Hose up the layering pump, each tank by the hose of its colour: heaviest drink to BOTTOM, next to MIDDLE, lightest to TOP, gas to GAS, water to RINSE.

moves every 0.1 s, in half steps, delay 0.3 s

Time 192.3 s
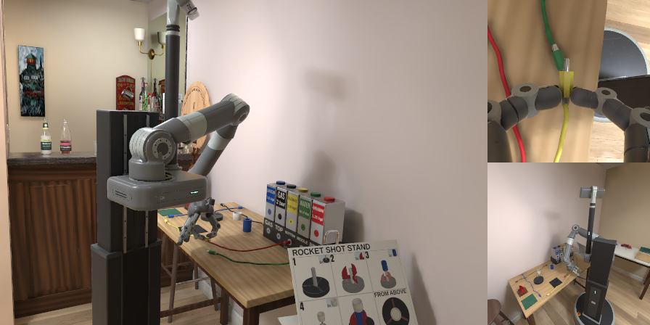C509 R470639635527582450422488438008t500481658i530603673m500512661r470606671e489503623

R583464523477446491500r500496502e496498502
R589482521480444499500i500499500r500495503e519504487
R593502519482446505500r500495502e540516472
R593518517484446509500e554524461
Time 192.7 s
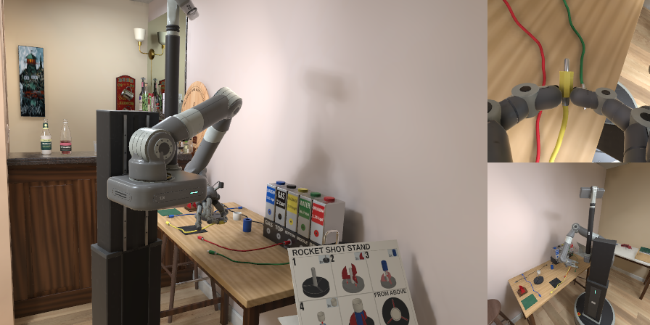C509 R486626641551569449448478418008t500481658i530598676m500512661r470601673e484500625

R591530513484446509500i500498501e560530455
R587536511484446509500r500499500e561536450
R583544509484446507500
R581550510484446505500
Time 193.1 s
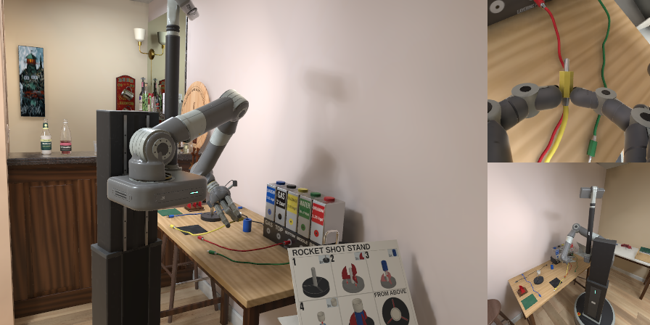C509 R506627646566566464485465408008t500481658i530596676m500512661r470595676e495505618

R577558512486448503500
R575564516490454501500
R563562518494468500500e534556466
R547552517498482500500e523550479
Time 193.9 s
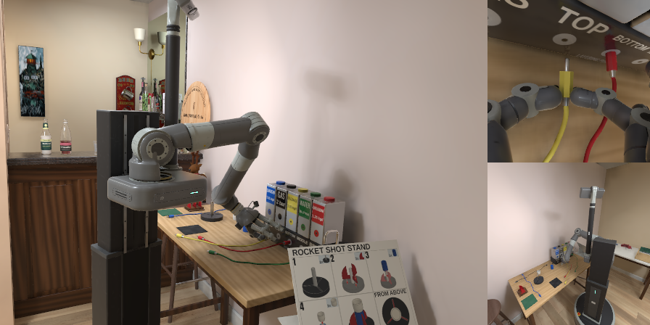C509 R537650653575566494539448424008t500481658i530594677m500512661r470595676e511525605

Rt500510494i500496501m500483489r500494503
Rt500508495i500497501m500486492r500496501
Ri500499500r500499500
R510498505500504500500i500502499r500503499
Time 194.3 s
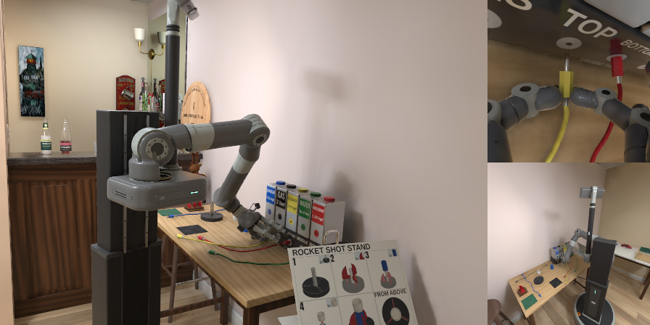C509 R537650654575566495540449424008t500480658i530594677m500512661r470593677e511525604

R523496513498508502500
R521496513498508502500
R513496509
R506492506498504502500
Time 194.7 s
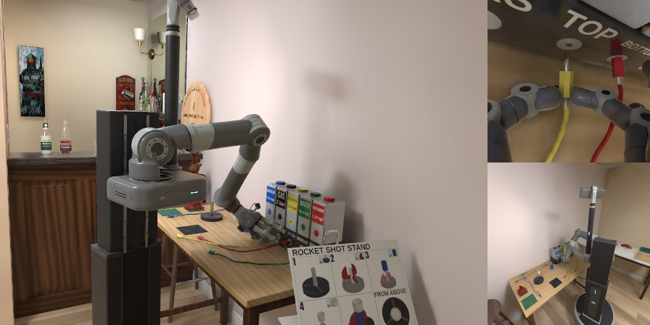C509 R539650655575566494538449423008t500480658i530592677m500512661r470592677e511525605

R502488506498508504500i500501499r500501499
R502486508498508504500t500510494i500502499m500483489
R504488508498508504500t500512493m500481487
R506492506502500496500t500514492m500478485
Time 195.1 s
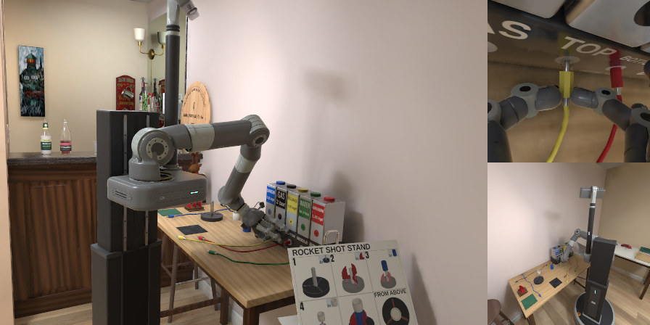C509 R541649656573567489536448422008t500480658i530593677m500512661r470593677e511525605

R508496502507492486500t500516491m500476483
R508498500509488479500t500517490m500473481
R506498500511484475500t500518489m500472480e498512506
R504500498513482473500
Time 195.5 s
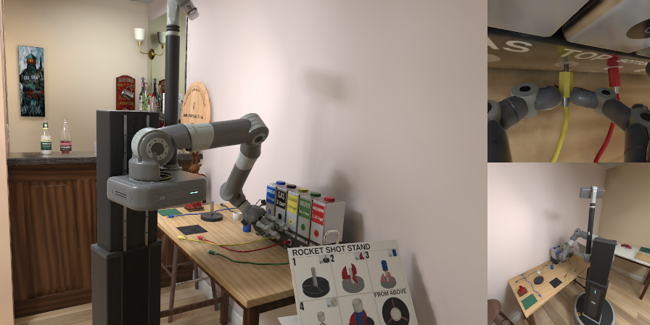C509 R541647658572568487534449421008t500480658i530595676m500512660r470594676e510524606

R502500496513482475500
R502498498513482475500
R502498498513484477500
R502498500513484477500
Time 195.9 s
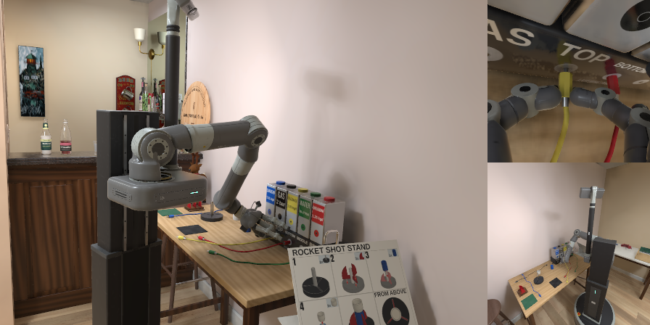C509 R542647657583556500535449421008t500480658i530595676m500511661r470594676e509527608

R502500500511486477500
R502500500507490486500
hold
hold
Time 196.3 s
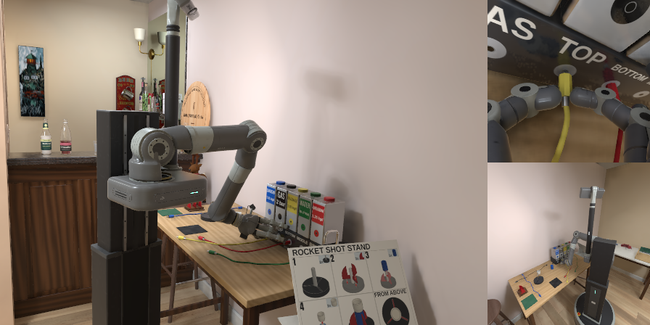C509 R542647657590540516536451421008t500480658i530595676m500511661r470594676e509532610

R504494504
R506492506
R512494507
R516498507
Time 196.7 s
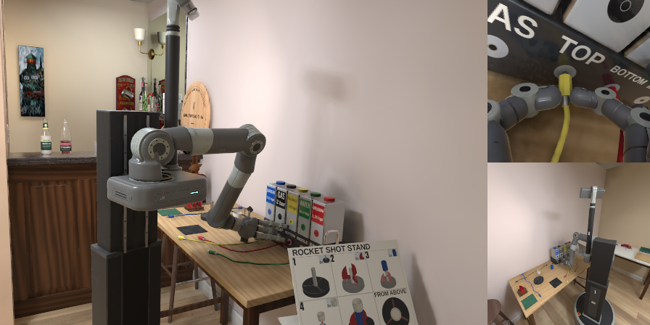C509 R542647657591534522537451421008t500480658i530595676m500511661r470594676e508534611

R518496507
R519496509
hold
hold
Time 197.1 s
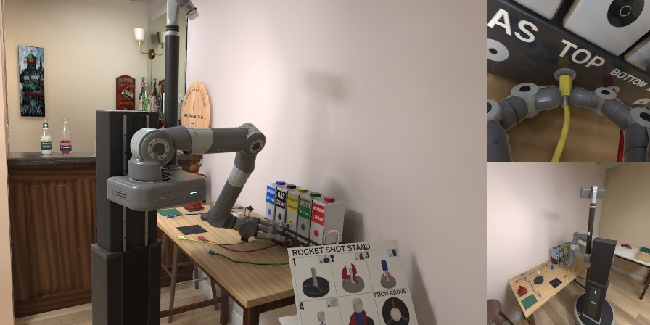C509 R543647658591534522537451421008t500480658i530595676m500511660r470594676e508534611

R514498505
hold
hold
R514498503
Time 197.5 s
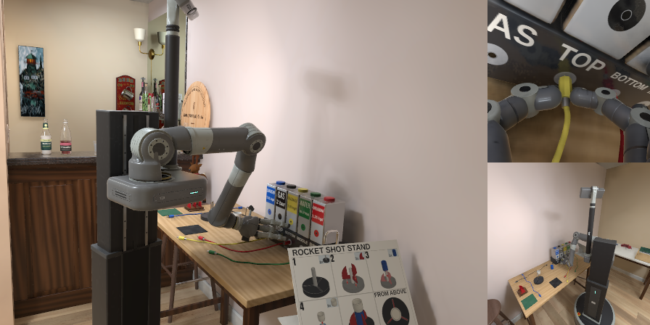C509 R544646659591534522537451421008t500480658i530595676m500511660r470594676e508534611

R516500501
hold
hold
R508498498t500514492m500478485
R500498494t500505498m500492496
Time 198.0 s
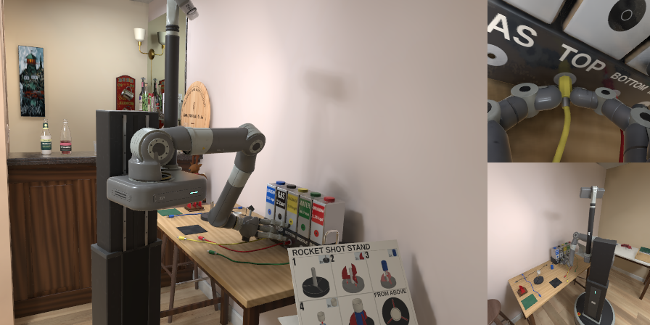C509 R544646659592534522537451421008t500480658i530595676m500511660r470594676e508534611

R498500492t500499500m500501500
R495496490t500498500m500502500
R487476485500500504500t500497499m500504500
R477450479500500508500t500496499m500505500
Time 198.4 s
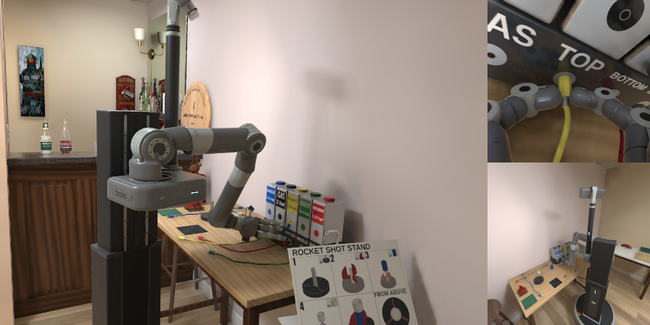C509 R544646658592533522537451421008t500479658i530595676m500511661r470594676e508534611

R464424472501498518500t500490499i500514493m500515500r500514493
R452410467502496530500t500489500i500520489m500517500r500520489
R448408467504496538500t500493500i500520488r500522487
R448416469506496542500i500516489r500516489
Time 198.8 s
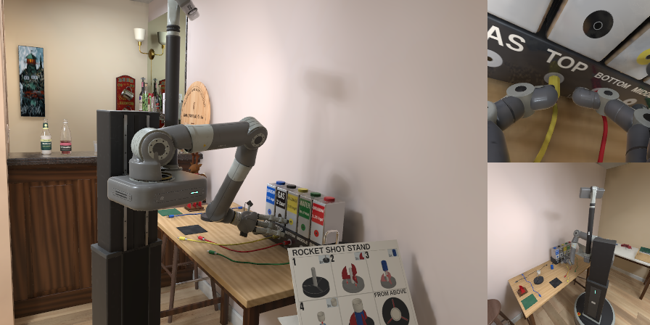C509 R539636654589539523541454421019t500474658i530597675m500517661r470596675e510521606

R448422473506496544500i500511491m500502499r500512491
R449428475509498546500i500508493r500508494e462376386
R453440479508498542500
R463454484506498534500i500505496r500502498
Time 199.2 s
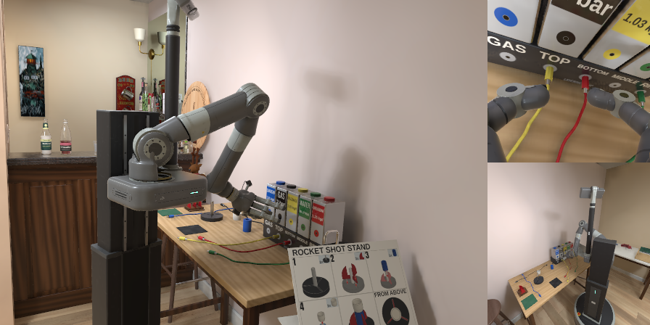C509 R528618648573562528554472421040t500467657i530621660m500531661r470620661e506490586

R475472491503498524500i500505496
R488488497
R498498500500500504500i500503497r500503497
hold
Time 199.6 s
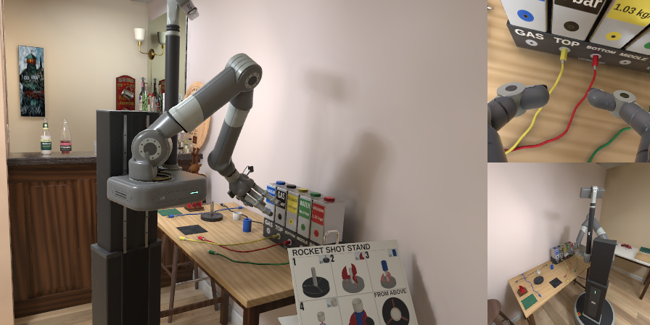C509 R519608644556577532559490420040t500467658i530621660m500530660r470623659e498473569

hold
B498500502
B490500507
B479500515
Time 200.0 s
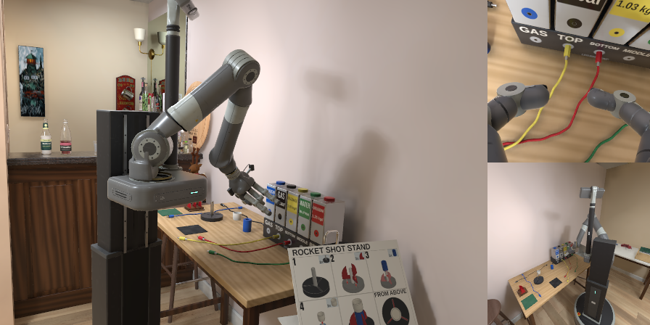C509 R519607644555577532559491420040t500467658i530624657m500530660r470622659e497472569

B469499522
R494498504 B460499529
B452499534
B445498539
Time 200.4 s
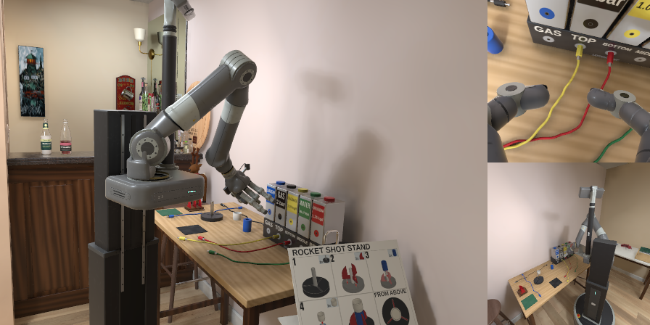C509 R510608654553578534563491423040t500467658i530624657m500530660r470622659e491472578

B439498544
R496500502 B436497545
B435497548
B435497546
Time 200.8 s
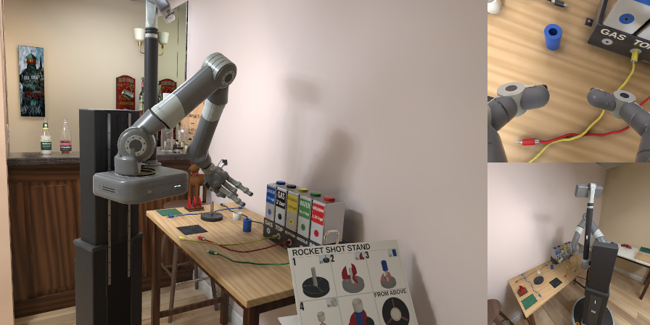C509 R481607680549578540572491431040t500467658i530624657m500530660r470622659e471472602

B436497544
B440498542
B446498538
B454498534
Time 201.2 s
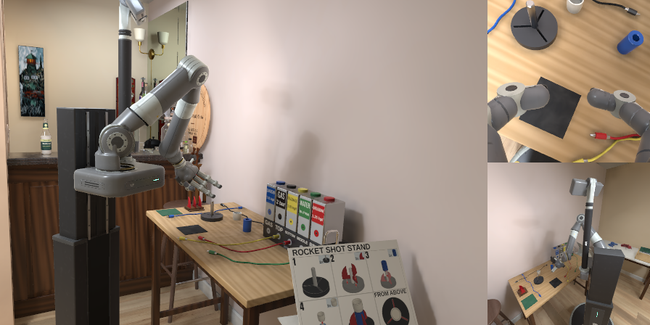C509 R441607707543578547581491442040t500467658i530624657m500530660r470622659e443472628

B462499527
B471499519
R505500498 B481499513
R505500498 B492500506
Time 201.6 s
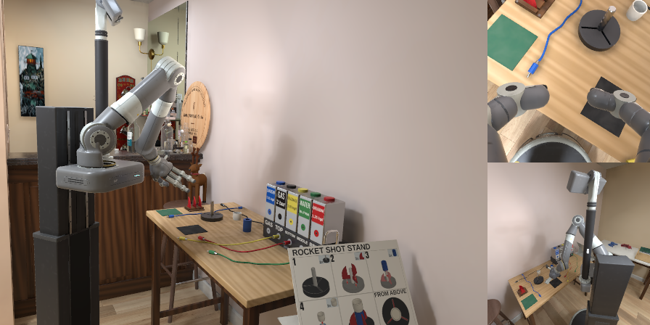C509 R413607721538577551586490450040t500467658i530624657m500530660r470622659e425472642

B501500505
B506500512
B508500523
B511500533
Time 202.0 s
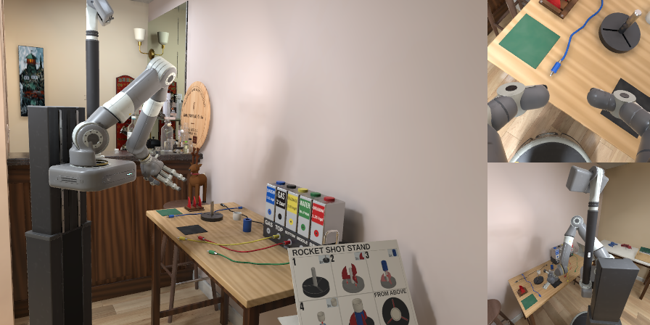C509 R403607725536577552588490453040t500467658i530624657m500530660r470622659e415472648

R497500501 B515500541
B518500548
B520501556
R497500501 B523501563
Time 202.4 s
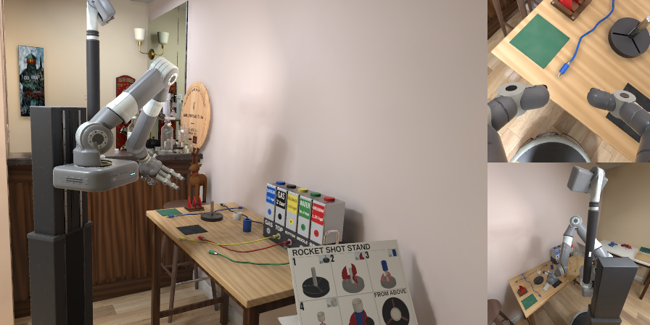C509 R397607729531577555592491461040t500467658i530624657m500530660r470622659e417472653

B525501568
B527501573
B528502577
B529502581
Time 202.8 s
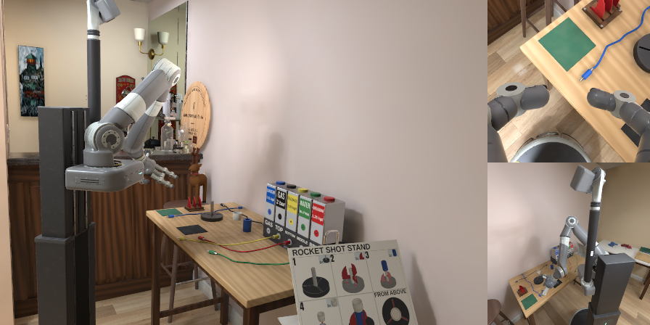C509 R387607734522577559597491476040t500467658i530624657m500530660r470622659e417472660

B530502582
B530502582
B530502582
B530502581
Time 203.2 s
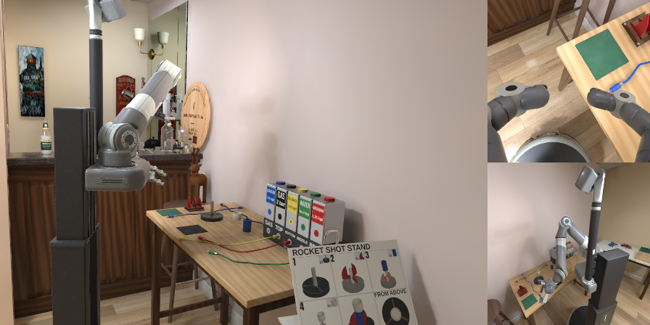C509 R367608738506578563600491502040t500467658i530624657m500530660r470622659e416472676

B528502578
B527502574
B525502568
B523502562
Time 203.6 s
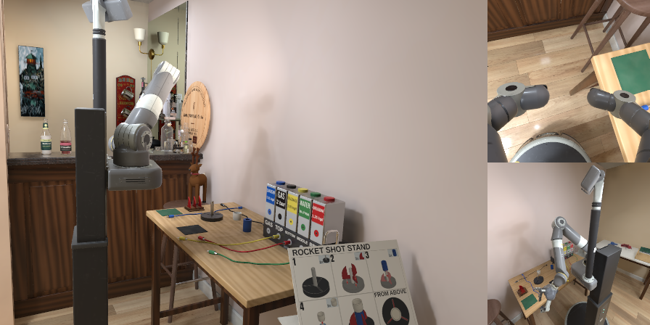C509 R349608737491578562596491526040t500467658i530624657m500530660r470622659e411472689

B520502555
B518501547
B515501538
B512501530
